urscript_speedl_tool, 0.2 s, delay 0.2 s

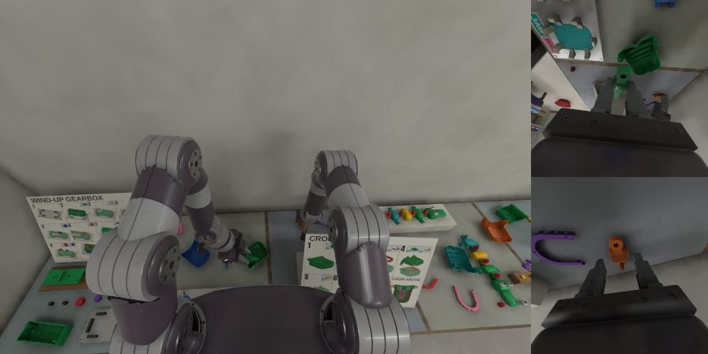R 177 853 471, 3 94 35, -99 -1 10, 51. L -72 734 261, 41 91 -4, 9 0 100, 25. Base. Head -2 49. Camera 892, 0 76 65, 100 0 0

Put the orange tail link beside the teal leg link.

speedl(in_tool([0.001, 0.000, 0.015, 0.00, 0.00, 0.00]), a=5) # right
rq_move(118) # right
speedl(in_tool([0.055, 0.009, -0.036, -0.29, -0.01, -0.61]), a=5) # left
rq_move(255) # left
set_base([0.000, 0.000, 0.00])
set_head([0.00, 0.00])
